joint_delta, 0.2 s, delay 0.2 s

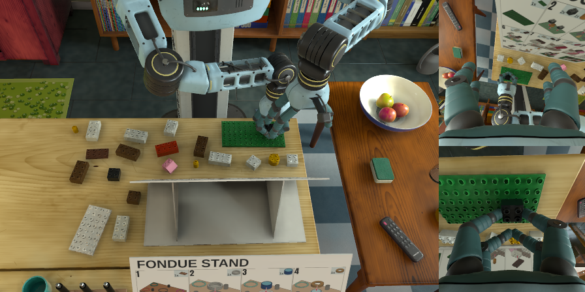R joints 72 -4 -97 88 60 -88 17, 381 105 39, 20 -4 -98, 21 98 0, 24, tips 19 -20 130, 19 21 131, -19 5 125, -19 -5 125. L joints 104 21 -87 72 -80 101 -37, 533 87 290, 0 0 -100, 0 -100 0, 112, tips 19 66 131, 19 -66 131, -19 -66 131, -19 66 131. Torso joints 655. Base. Camera 1024 -238 1001, -54 16 -83, 23 97 4

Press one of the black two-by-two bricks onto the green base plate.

R494499496493495505502486t500530485i500454469m500473480r500527480
